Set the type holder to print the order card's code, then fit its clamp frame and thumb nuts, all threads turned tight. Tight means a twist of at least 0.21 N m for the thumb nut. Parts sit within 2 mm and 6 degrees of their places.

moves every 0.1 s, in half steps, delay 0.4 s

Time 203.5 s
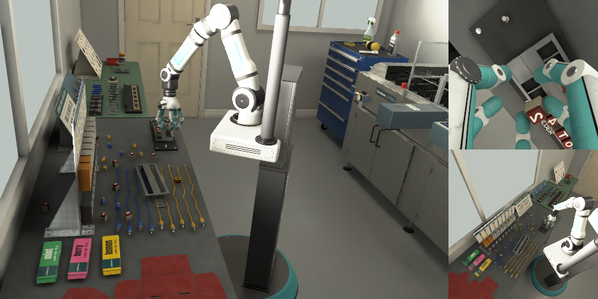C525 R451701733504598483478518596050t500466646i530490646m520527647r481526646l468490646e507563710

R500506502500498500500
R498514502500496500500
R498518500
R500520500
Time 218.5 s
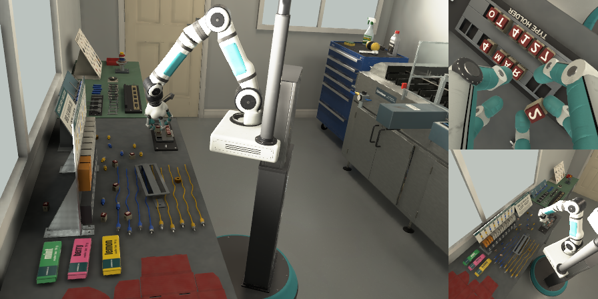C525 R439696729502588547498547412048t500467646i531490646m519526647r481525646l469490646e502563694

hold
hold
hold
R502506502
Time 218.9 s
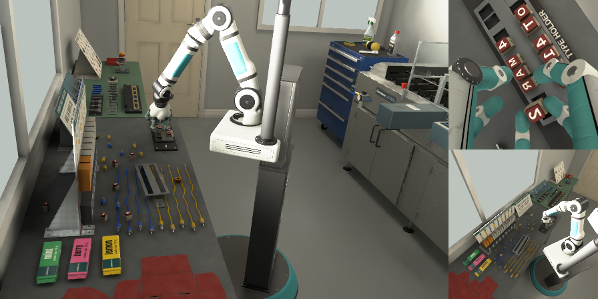C525 R438700734490588546520547414048t500467646i531490646m519526647r481525646l469490646e504562697

R500514502500498500500
R500520502
R502520502
R502518502
R502516502
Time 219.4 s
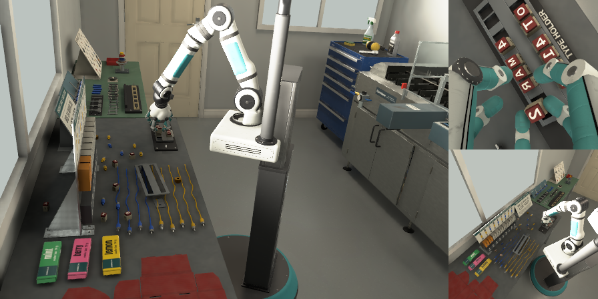C525 R439700734490588546520547414048t500467646i531490646m519526647r481525646l469490646e504562697

R502514500
R502510500
R502506502
R502504502
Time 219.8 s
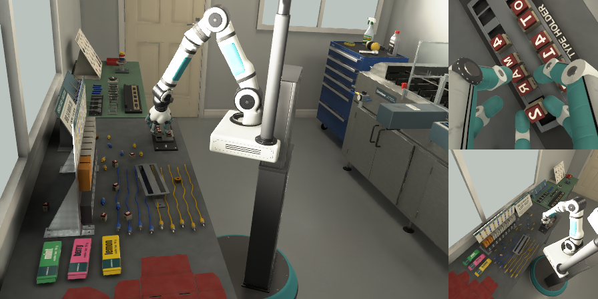C525 R438705734489588546521547414048t500467646i531490646m519526647r481525646l469490646e500564698

hold
hold
hold
R503498504t500499500r501501500
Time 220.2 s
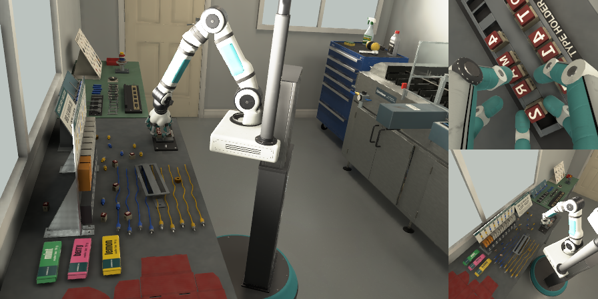C525 R438708734489588546521547414048t500467646i531490646m519526647r481525646l469490646e497565698

R503496506t500497500i503499500m501502500r499503500l497499500
Rt500495500i505499500m503505500r497506500l495499500
Rt500494500i506498500m503505500r496506500l494498500
R502496502t500496500
hold
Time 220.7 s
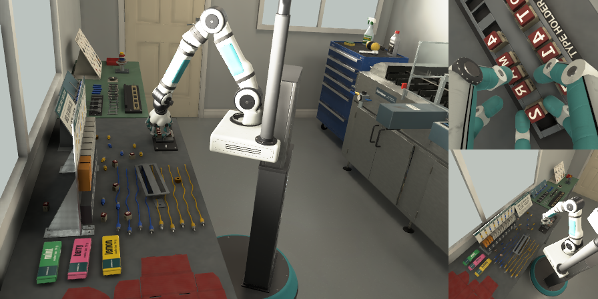C525 R438708734489588546521547414048t500467646i531490646m519526647r481525647l469490646e497566698

R502492502
R502486500
R499474496498502500500
R496464487498506500500
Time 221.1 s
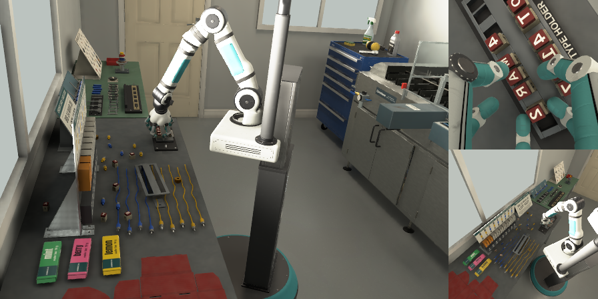C525 R438708735489588546521547414061t500461646i536488646m522531647r477531647l463488646e498565698

R479464453492520499500
R463474415486536499500
R451486387482546499500
R447496373478552500500
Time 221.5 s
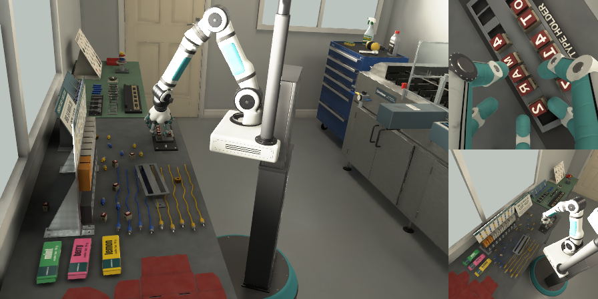C525 R438704734490589545520546414062t500461646i537488646m523531647r477531647l463488646e500564698

R444500368476554502500
R444500370476554504500
R446498369477554506500
R448500369479554510500
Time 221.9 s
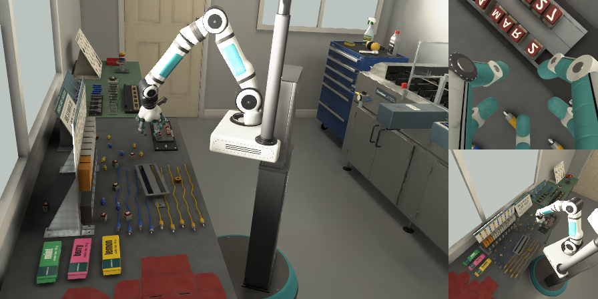C525 R431699718499592539500539408062t500461646i537488646m523531647r477531647l463488646e498565693

R449512373480554512500
R450528381482550511500
R464538413485538509500
R479540449491524508500
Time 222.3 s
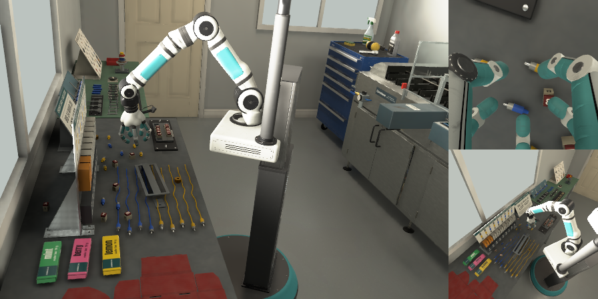C525 R418699685509598519457521412062t500461646i537488646m523531647r477531647l463488646e489571685

R492526479
hold
R502498502
hold
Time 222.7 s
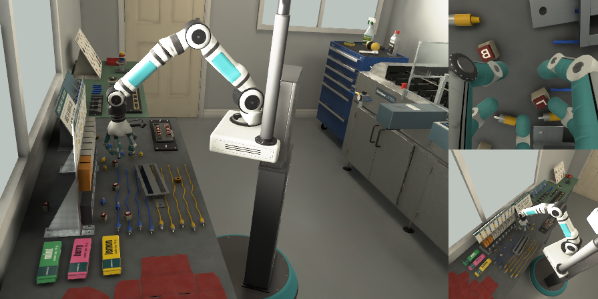C525 R409705664507600507432510427062t500461646i537488646m523531647r477531647l463488646e482578678

hold
hold
hold
hold
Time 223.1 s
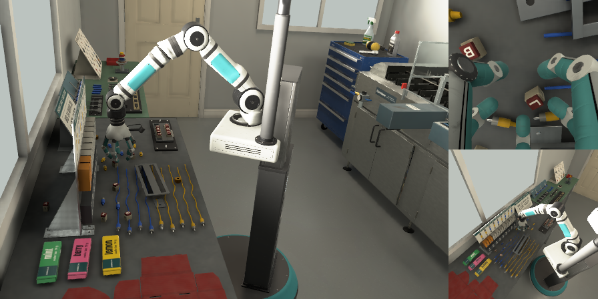C525 R407708661505600505429507430062t500461646i537488646m523531647r477531647l463488646e480580677

hold
R503512504t500503500i497501500m498497500r502497500l503501500
R503526504t500504500i496502500m497496500r503496500l504502500
R502530502t500504500m497496500r503496500
R502524500t500504500i496502500m497496500r503496500l504502500
R502512502t500501500i499500500m499498500r501499500l501500500
Ri499500500m499498499r501499499l501500500
Rt500502500i498500500m499499500r501499500l502500500
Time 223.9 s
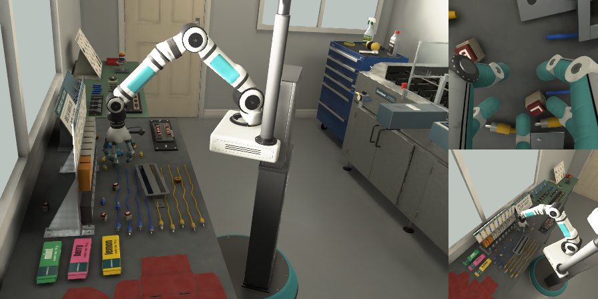C525 R407711661505600505429507430057t500463646i535488646m521529647r478529647l465488646e479581677

Rt500501500i499500500m498498500l501500500
Rm499499500r501499500
hold
hold
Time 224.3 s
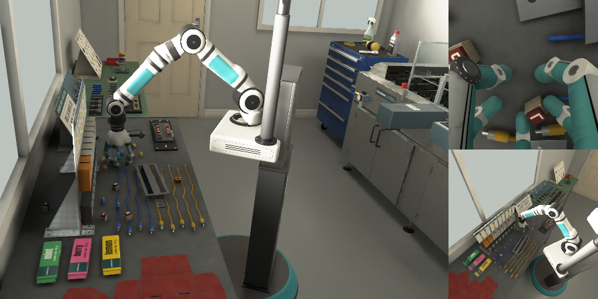C525 R407715661505600505429507430050t500466646i533490646m519526646r480527646l467490646e477583676

R502494502
R502478502
R503458508
R512436534498492500500
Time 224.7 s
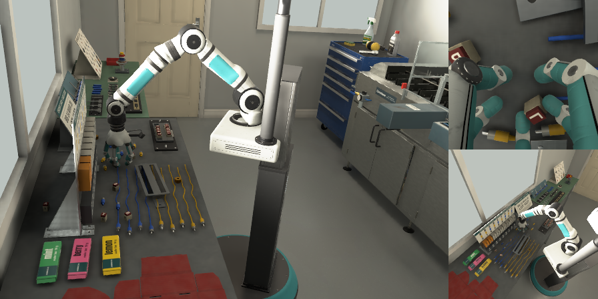C525 R407715661505600505429507430049t500467646i532490646m519525647r481526647l468490646e477583676

R522424567500482500500
R532440600500474500500
R540470621500468500500
R542490631500466500500
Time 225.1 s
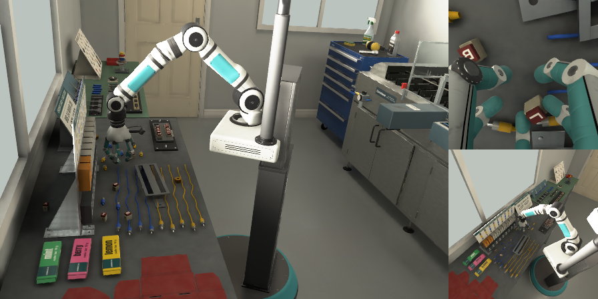C525 R408709662505600505429507430049t500467646i532490646m519525647r481526647l468490646e479580677

R542496631500466500500
R544498630502466500500
R544500632502466500500
R542500633502466500500
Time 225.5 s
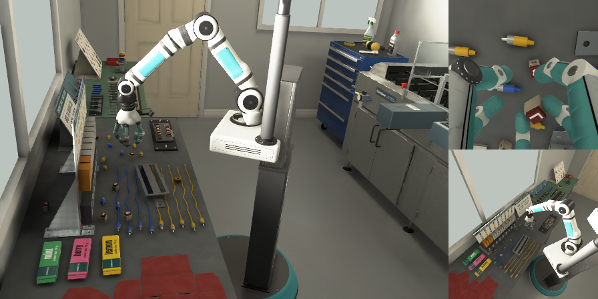C525 R414699681504600505442506419049t500467646i532490646m519525647r481526647l468490646e489571686

R542498633502464500500
R542498631502464500500
R542498631502466500500
R542498633502466500500
